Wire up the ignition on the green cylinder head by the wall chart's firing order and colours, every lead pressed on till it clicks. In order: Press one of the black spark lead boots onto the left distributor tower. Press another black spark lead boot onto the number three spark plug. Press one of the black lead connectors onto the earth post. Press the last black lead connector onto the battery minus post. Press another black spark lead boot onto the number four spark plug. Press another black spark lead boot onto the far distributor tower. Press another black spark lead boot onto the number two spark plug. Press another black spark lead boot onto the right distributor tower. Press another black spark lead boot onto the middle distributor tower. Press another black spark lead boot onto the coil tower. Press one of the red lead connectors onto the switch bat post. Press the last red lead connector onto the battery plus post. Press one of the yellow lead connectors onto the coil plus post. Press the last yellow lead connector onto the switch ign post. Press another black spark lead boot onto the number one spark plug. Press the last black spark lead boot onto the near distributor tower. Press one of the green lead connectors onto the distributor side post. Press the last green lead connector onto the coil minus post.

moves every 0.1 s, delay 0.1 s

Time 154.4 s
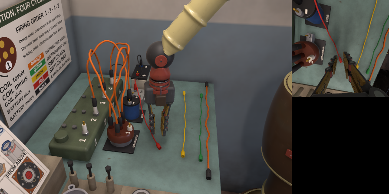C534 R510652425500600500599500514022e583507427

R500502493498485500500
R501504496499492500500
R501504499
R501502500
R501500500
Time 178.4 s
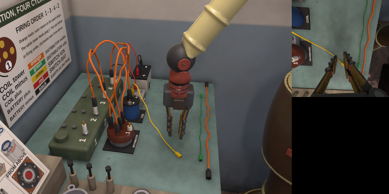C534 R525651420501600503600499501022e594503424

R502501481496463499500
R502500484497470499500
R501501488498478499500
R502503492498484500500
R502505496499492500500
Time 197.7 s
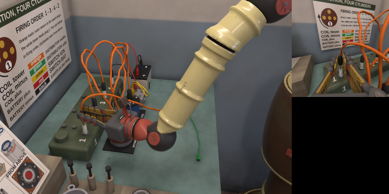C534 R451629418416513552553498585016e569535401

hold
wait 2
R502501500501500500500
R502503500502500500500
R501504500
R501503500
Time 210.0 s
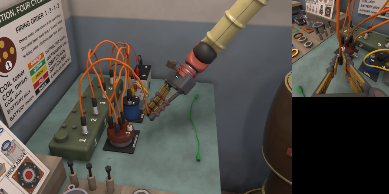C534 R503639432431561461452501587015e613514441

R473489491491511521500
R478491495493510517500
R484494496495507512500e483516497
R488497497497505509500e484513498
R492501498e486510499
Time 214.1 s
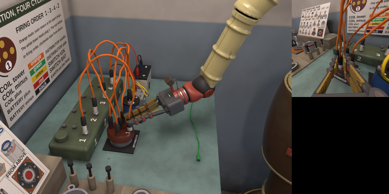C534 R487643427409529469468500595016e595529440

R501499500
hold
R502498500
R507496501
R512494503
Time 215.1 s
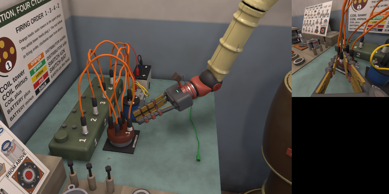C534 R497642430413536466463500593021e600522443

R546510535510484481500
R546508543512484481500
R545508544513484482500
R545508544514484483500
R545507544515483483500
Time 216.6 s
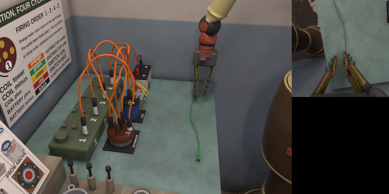C534 R559653491497600493403499525021e603493466

R505505509505496498500
R502505503
R502503500
R501501500
hold
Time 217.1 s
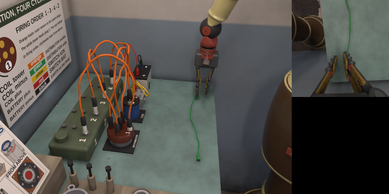C534 R561656496500600500402500519021e602494466

hold
hold
hold
R500497500498499501500
R498496499494499501500
R495495499490500502500
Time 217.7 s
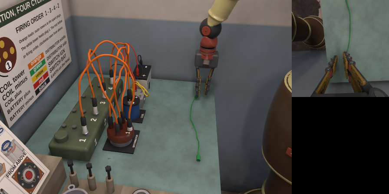C534 R561656496500600498402500518021e602494467

R493494499486500502500
R491493499484500503500
R491493499484501503500
R493494499488501503500
R496495499492500502500
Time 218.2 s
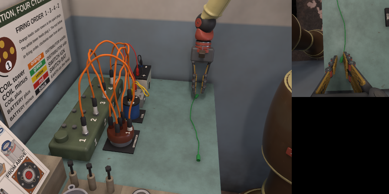C534 R556653495496596474402501518021e602498475

R499496498496500501500
R500498499498500501500
Re495498505
hold
hold
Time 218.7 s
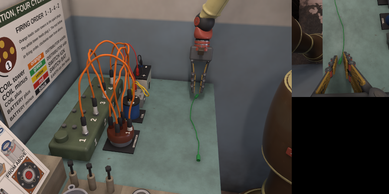C534 R555653495494595469402500518021e601499478

R502499500505505499500
R502500500510511498500
R502501499514515496500
R501502499517517494500
R500502499516517493500
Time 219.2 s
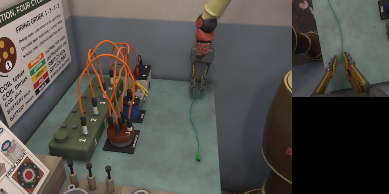C534 R556654495495599484406501534021e601496473

R499501499514514494500
R499500500509510496500
hold
Re492497501
R502498500501500500500
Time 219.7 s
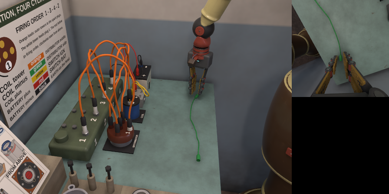C534 R555655495501600501414500551021e597494466

hold
hold
hold
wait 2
R501499501
hold
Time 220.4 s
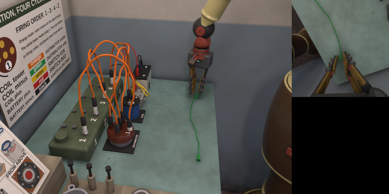C534 R555655495501600502414500551021e596493466

hold
hold
R501504500
R501511500
R501515501
R501514501500499500500
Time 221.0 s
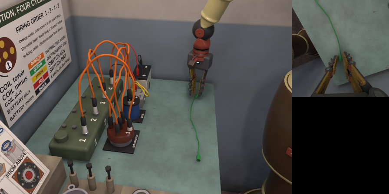C534 R555657495501600502414500551021e595495467

R502511500
R502506500
hold
hold
hold
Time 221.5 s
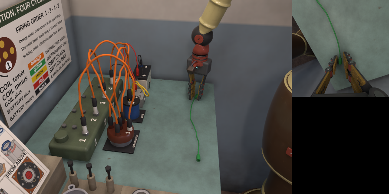C534 R555662495501600502413500550021e593499469

R501500500500500500486
hold
hold
hold
hold
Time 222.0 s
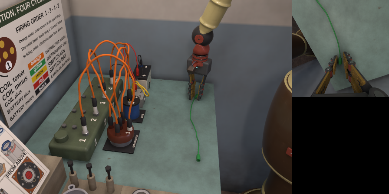C534 R555663495501600502413500550020e593499469

hold
R503499499
hold
hold
hold
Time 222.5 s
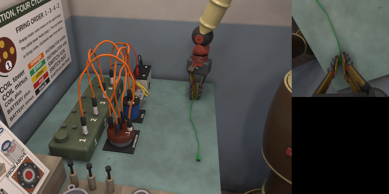C534 R555663495501600502414500550012e593499469

hold
R501494499
R500488498499501500500
R492485494496503503500
R484486488492506505500
R475488481487509508500
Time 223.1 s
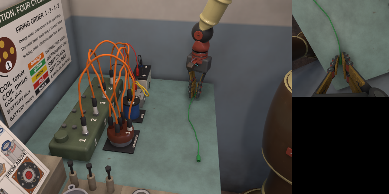C534 R552659493499600499415500553012e594497468

R466488475483511512500
R460488472480512516500
R457489471479513518500
R457491471480512519500
R457492470481512520500
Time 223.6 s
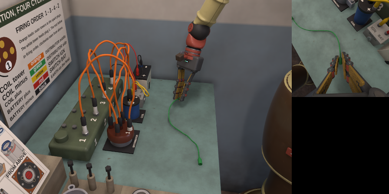C534 R533654480474592471428501569012e595499469

R458495468481512522500
R459497467482512523500
R461498467483511524500
R462498466484511524500
R464499465485512525500
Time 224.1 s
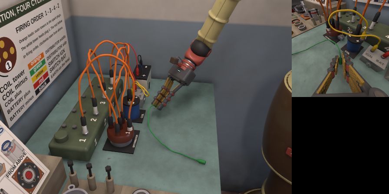C534 R511653463437563455442501582012e594514469

R465499464487512525500
R466495468488512525500
R468491474489512524500
R473487484492511521500
R478484493494510517500
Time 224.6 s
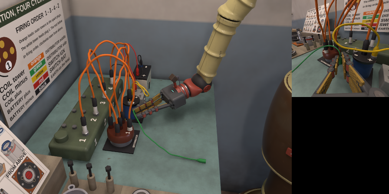C534 R492651447410521461460499592012e586536461

R483485500496508513500
R487491502497506509500
R491497501
R495501499
R498502499
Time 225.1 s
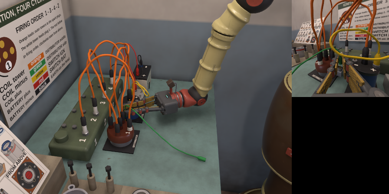C534 R483648446405504470470498595012e582546455

hold
hold
hold
hold
hold
hold
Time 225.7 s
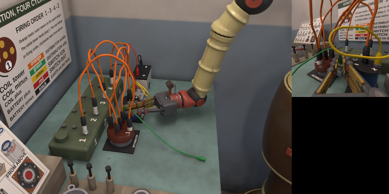C534 R483648446405504470470498595012e581547455

hold
hold
hold
R502500498500500501500
R502503498
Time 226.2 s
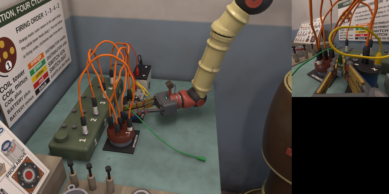C534 R483648446405504470470498595012e581547455

R502504498
R502503499
R502503500
R502503500501500500500
R503503499
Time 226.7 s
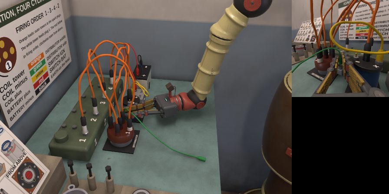C534 R483650446405503470470498595012e581549455

hold
hold
hold
hold
R503504500499500499500
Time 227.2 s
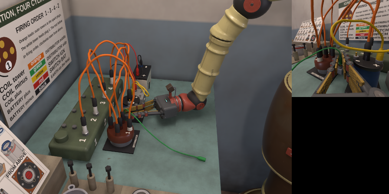C534 R483651446404502471470497595012e580550455

R503507499498500500500
R504509499
R504510499500500498500
hold
hold
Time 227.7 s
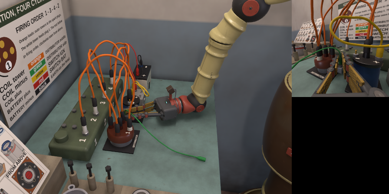C534 R483653446404501470470498596012e580553455

R503502499500500499500
R502499499
R501497499500500500500
R501496499
hold
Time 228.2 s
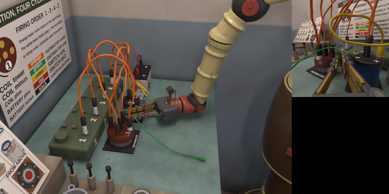C534 R483653446404501471471498596012e580552455

hold
R501498499
R502500499500500500510
R502500499500500500506
hold
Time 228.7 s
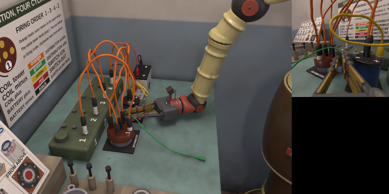C534 R483653446404501471471498596012e580552455

hold
hold
hold
R502497501
R506495502
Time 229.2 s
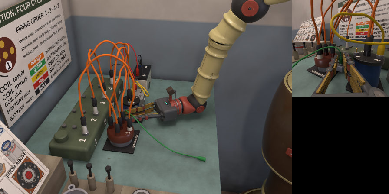C534 R483654446404501471471498596018e580553455

R511492503500499500500
R516492502500497498500
R521493499502493495500
R527497493505485490500
R532501487508477485504
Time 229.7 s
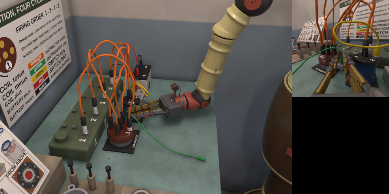C534 R489651446406505466466498594018e583547458

R537504483512469481500
R541506480515464479500
R541504481519461481500
R539503482522459484500
R536501484523458488500
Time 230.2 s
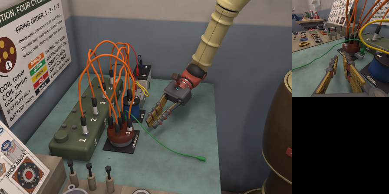C534 R508654437443542430422498563019e586529465

R533500484523457491500
R529498485523456495500
R526497486522455499500
R523497487520455502500
R520496488518454505500
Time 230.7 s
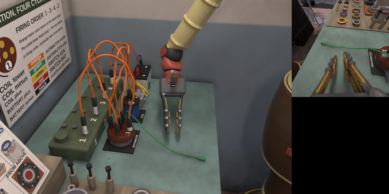C534 R526655428510578438402498482022e579515450

R517496490516453507500
R514496490513453509500
R513497491511453510500
R511497492509453511500e510491466
R510498492506452511500e513491470
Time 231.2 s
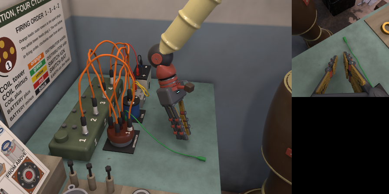C534 R533654424531592476441499419022e579510435

R508497492503452511500e515491475
R506496493501452511500e516489479
R507498493500452509500e517490484
R505498493498452508500e516491487
R505498492497452507500e515492491
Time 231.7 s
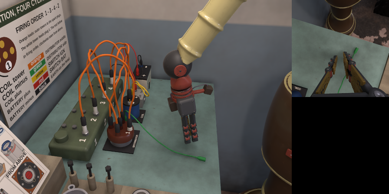C534 R537653420519598504525499403022e589503423

R504497492496452506500e514493494
R505497492496452504500e513494496
R504498491495452503500
R504498490495452502500
R503497490496452501500
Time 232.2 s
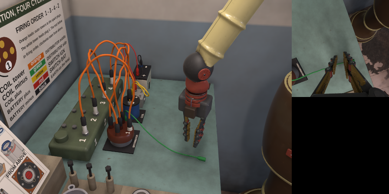C534 R538653415504600507591499459022e597499420

R503496490496452500500
R505497490496451499500
R506497490497451499500
R507497490497453499500
R506497490497456499500
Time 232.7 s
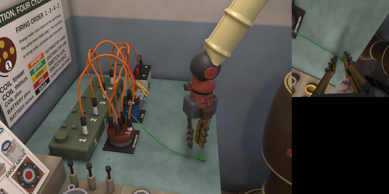C534 R540652409501600501585499552022e599496419

R505498492498462498500
R504499493499469498500
R504500495499477499500
R504502496499484500500
R503504498499492500500
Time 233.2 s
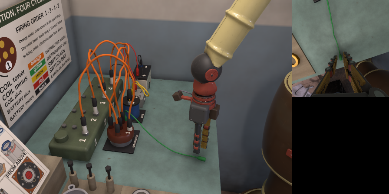C534 R542652406503600499545499589022e598497418

R502505499
R501503500500500500500
hold
R501499500
hold
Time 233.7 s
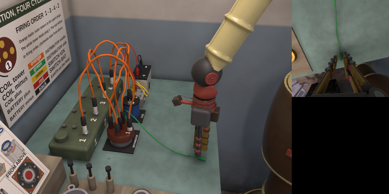C534 R543655405504600499538500592022e597498418

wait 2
R501505501
R502511501500499500500
R502515500
R502514500
R502510500
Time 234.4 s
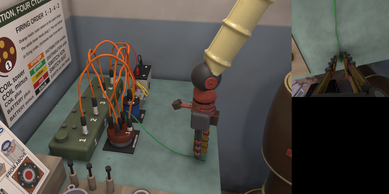C534 R543659405504600499538500593022e595501417

R502506500
R501502500
hold
hold
R501500500500500500486
